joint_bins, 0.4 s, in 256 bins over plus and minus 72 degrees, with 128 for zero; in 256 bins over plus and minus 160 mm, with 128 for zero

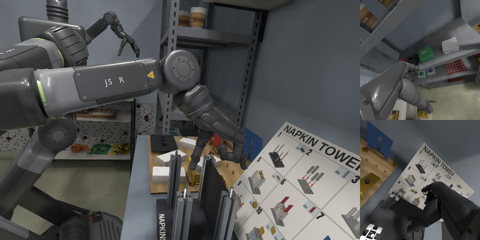R joints 122 118 -113 116 62 -65 24, 306 -576 186, 4 -4 -100, 92 -39 5, 71, tips 15 -12 123, 15 105 124, 6 43 74, -10 40 66, -21 39 59. L joints -11 89 54 116 91 -95 25, 338 425 400, 0 0 -100, -100 0 0, 96, tips 15 12 123, 21 -106 124, 4 -106 125, -13 -107 122, -28 -104 102. Torso joints 337. Base. Camera 39 -859 399, 46 83 -30, 88 -46 9

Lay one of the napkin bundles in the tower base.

131 116 127 138 114 112 164 126 128 140 129 128 115 129 128 128 128 128 128 128 128 128 128 128 128 128 128 128 128 128 255 128 128 128 128 128 128 128 128 128 128 128 128 128 128 128 127 128 128 128
